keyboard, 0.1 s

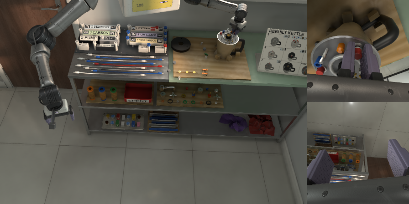R -400 1091 708, 0 100 0, -97 0 -26, 94. L 601 1256 1547, 5 100 5, 68 0 -73, 14. Base. Camera 1456, 2 80 59, 100 -2 0

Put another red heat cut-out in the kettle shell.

L> f1 l1 x4
